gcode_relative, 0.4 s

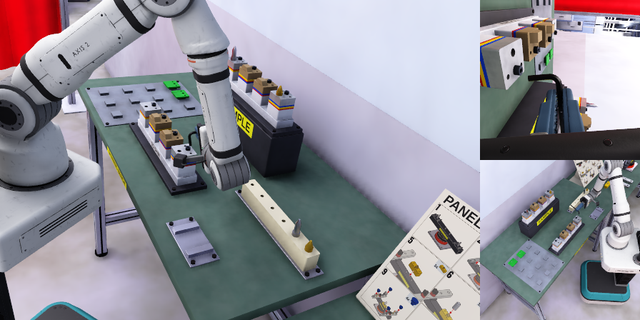R 358 -239 158, 65 74 -16, -1 22 97, 6. Base. Camera -458 -724 691, 77 35 -53, 48 -87 13

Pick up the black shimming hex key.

G91 G1 X17.5 Y9.9 Z-8.2 A11.0 B0.9 C-0.4 S0.0
